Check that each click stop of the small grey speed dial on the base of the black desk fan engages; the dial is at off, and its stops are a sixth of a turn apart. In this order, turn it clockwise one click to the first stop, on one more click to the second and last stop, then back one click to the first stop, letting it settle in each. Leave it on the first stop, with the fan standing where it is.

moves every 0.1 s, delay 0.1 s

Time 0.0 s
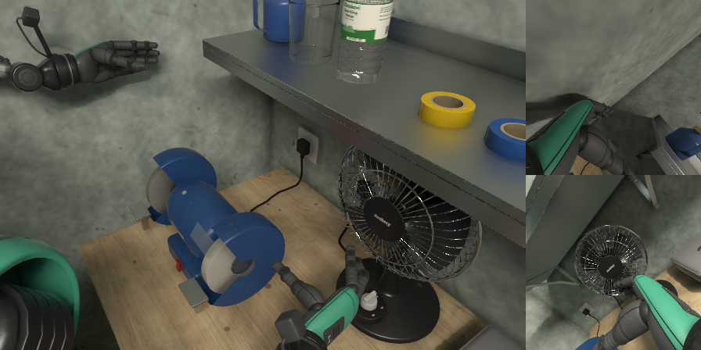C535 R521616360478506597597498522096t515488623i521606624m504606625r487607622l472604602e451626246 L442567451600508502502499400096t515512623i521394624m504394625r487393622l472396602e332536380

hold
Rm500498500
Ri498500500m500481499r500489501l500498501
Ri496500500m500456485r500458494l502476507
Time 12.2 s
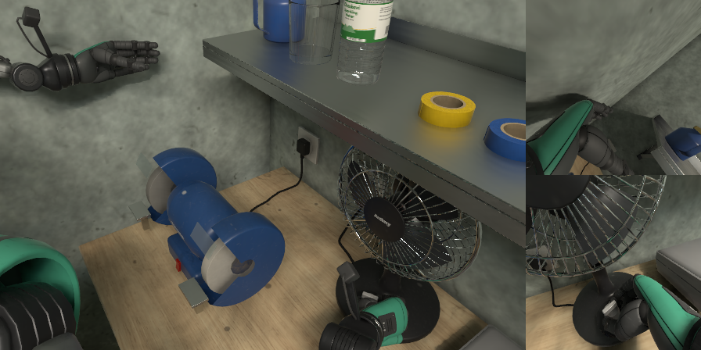C535 R552660376493564576600500509013t515528624i516567625m506543569r490540561l479540555e482632267 L442567451600508502502499400096t515512623i521394624m504394625r487393622l472396602e332536380

R497500499500520500500
R497500499500519500500m500500497r500501497l500500498
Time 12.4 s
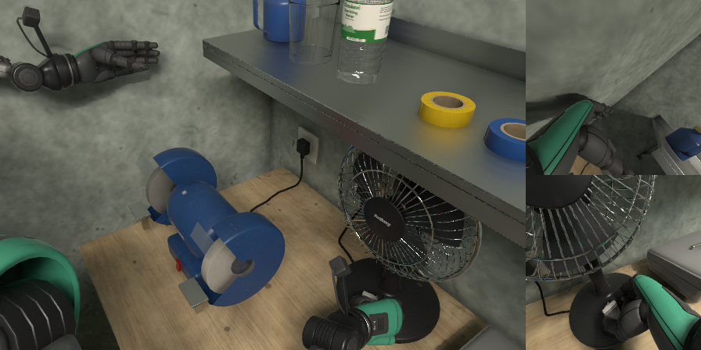C535 R552660376504564576600500495013t516528624i516567625m506543567r490540560l479540554e477639270 L442567451600508502502499400096t515512623i521394624m504394625r487393622l472396602e332536380

R497500499500519500500
R497500500500519500500m500500497r500501498l500501498
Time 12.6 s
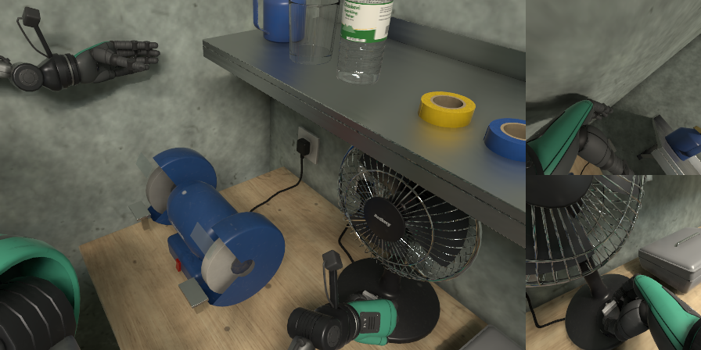C535 R552660376515564575598500481013t516528624i516567625m506543566r490540558l479540553e472645275 L442567451600508502502499400096t515512623i521394624m504394625r487393622l472396602e332536380

R497500500500519500500e485518526
R497499500499519500500
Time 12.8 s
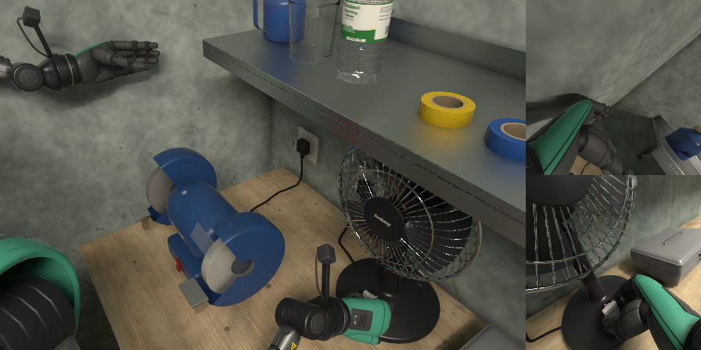C535 R552660376525564573595500467013t516528624i516567625m506543564r490541557l478541552e467650281 L442567451600508502502499400096t515512623i521394624m504394625r487393622l472396602e332536380

R497499500499519500500m500502499r500501499l500501499
R498500500500519500500
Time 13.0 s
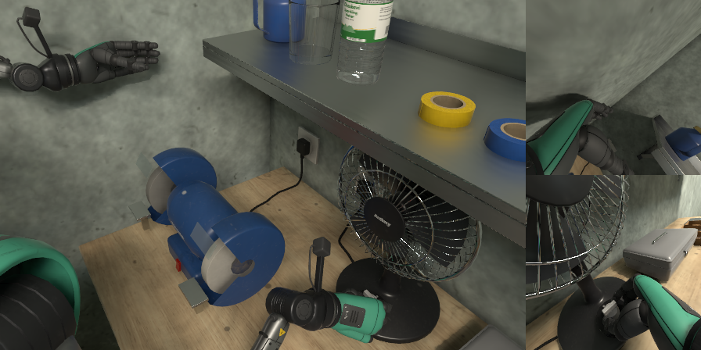C535 R552660376535564568589500454013t516527624i516567625m506543563r490541557l478541551e465653286 L442567451600508502502499400096t515512623i521394624m504394625r487393622l472396602e332536380

R498499500500519500500
R497499500500518500500r499502499e496505527
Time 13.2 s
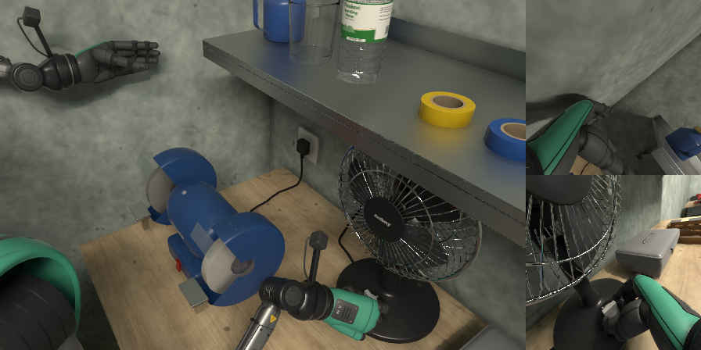C535 R552660376544564563582500443014t516527624i516566625m506545563r490542556l478542551e462655292 L442567451600508502502499400096t515512623i521394624m504394625r487393622l472396602e332536380

R498499501499514500500
R498499500499509500500
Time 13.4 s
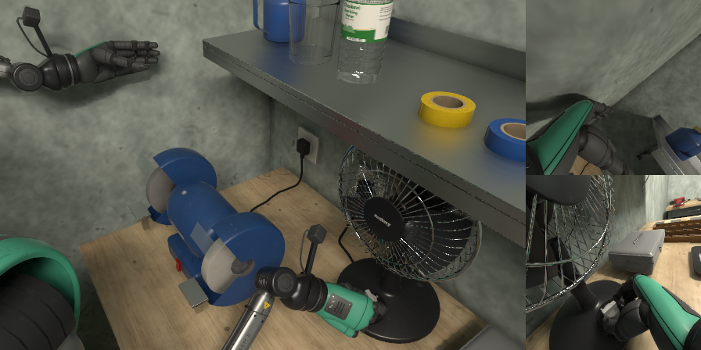C535 R552660376552564557574500433014t516527624i516567625m506545563r490543556l478542551e461657298 L442567451600508502502499400096t515512623i521394624m504394625r487393622l472396602e332536380

R499499499500505501500
R499499499
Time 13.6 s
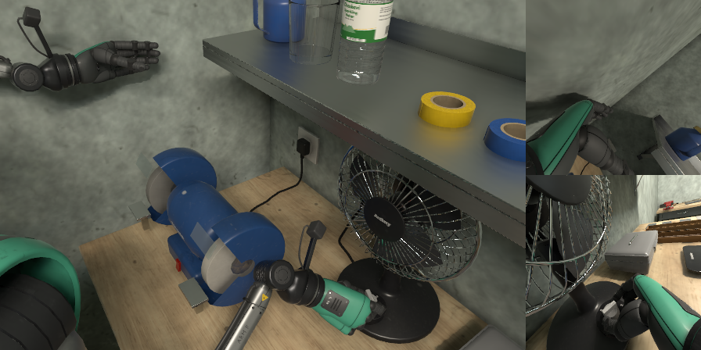C535 R552660376555564554570500429014t516527624i516566625m506545563r490543555l478542551e461657302 L442567451600508502502499400096t515512623i521394624m504394625r487393622l472396602e332536380

R499499499500500500500
hold
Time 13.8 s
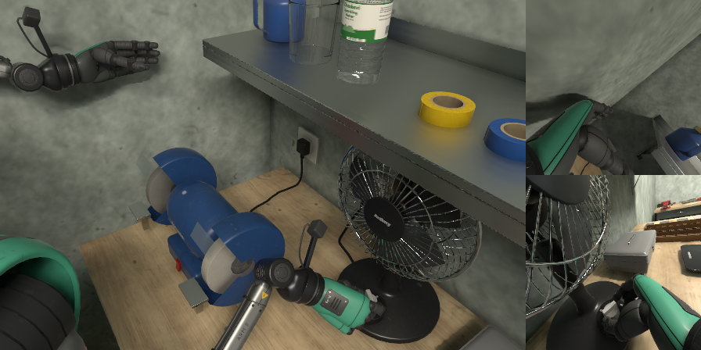C535 R552660376555564553569500428014t516527624i516566625m506545563r490543555l478542551e461657303 L442567451600508502502499400096t515512623i521394624m504394625r487393622l472396602e332536380

hold
hold
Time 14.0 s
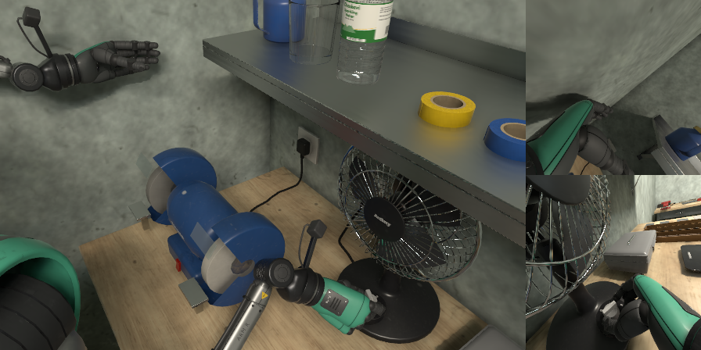C535 R552660376555564553569500428014t516527624i516566625m506545563r490543555l478542551e461657303 L442567451600508502502499400096t515512623i521394624m504394625r487393622l472396602e332536380

hold
hold
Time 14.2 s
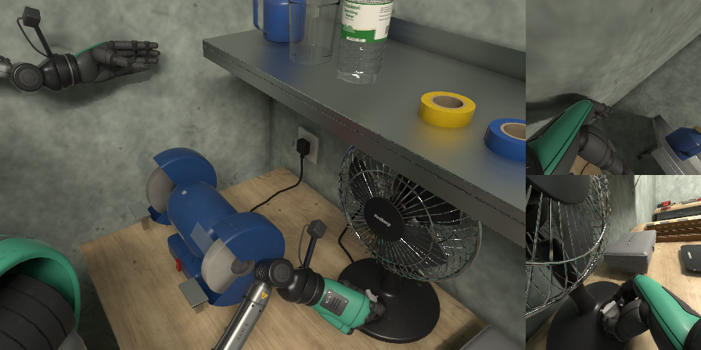C535 R552660376555564553569500428014t516527624i516566625m506545563r490543555l478542551e461657303 L442567451600508502502499400096t515512623i521394624m504394625r487393622l472396602e332536380

hold
Rt500506499i500495499
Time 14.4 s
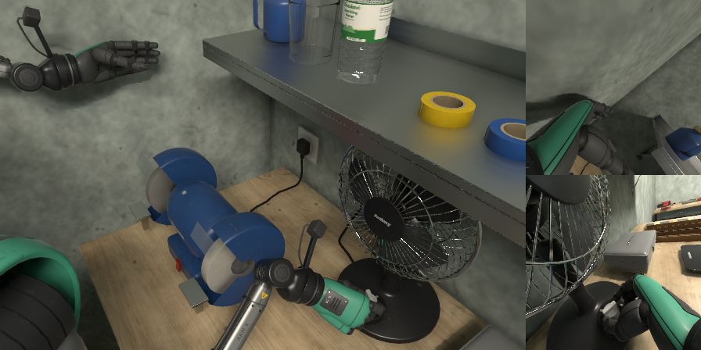C535 R552660376555564553569500428014t516527624i516566625m506545563r490543555l478542551e461657303 L442567451600508502502499400096t515512623i521394624m504394625r487393622l472396602e332536380

Rt500499500i500501500
hold
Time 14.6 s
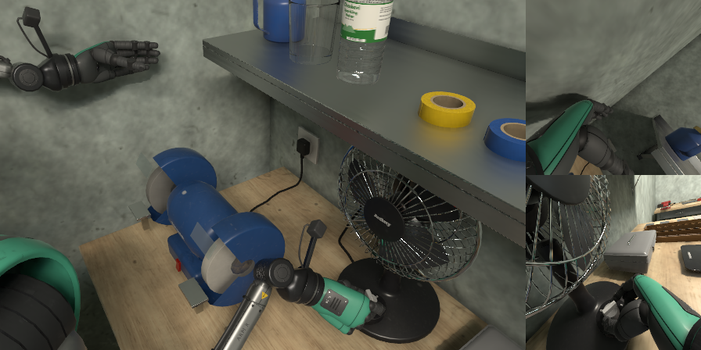C535 R552660376555564553569500428015t516526624i515567625m506545563r490543555l478542551e461657303 L442567451600508502502499400096t515512623i521394624m504394625r487393622l472396602e332536380

Rt500498500i500502500
Rt500498500i500502500
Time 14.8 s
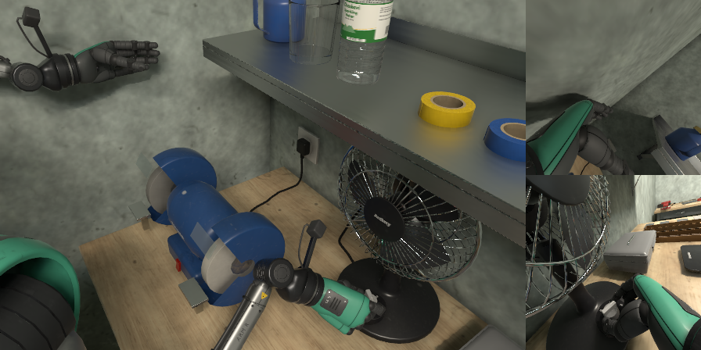C535 R552660376555564553569500428017t516525624i515568625m506545563r490543555l478542551e461657303 L442567451600508502502499400096t515512623i521394624m504394625r487393622l472396602e332536380

Rt500497500i500503500
Rt500495500i500505500m500499505r500499502l500499501
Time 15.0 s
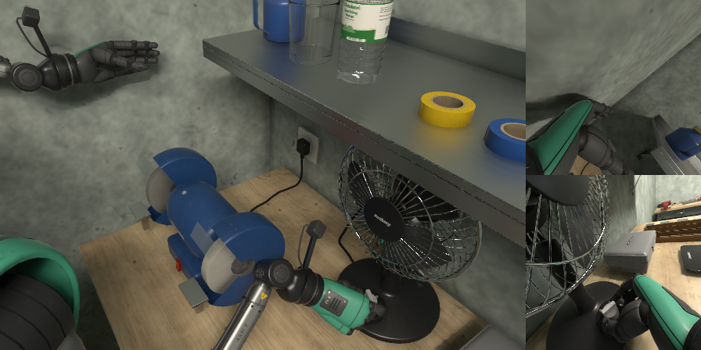C535 R552659376555564553569500428018t516524624i515569625m506545563r490543555l478542551e461657302 L442567451600508502502500400096t515512623i521394624m504394625r487393622l472396602e332536380

Ri500505500m500499506r500498506l501498505
Rm500500506r500498505l500498504
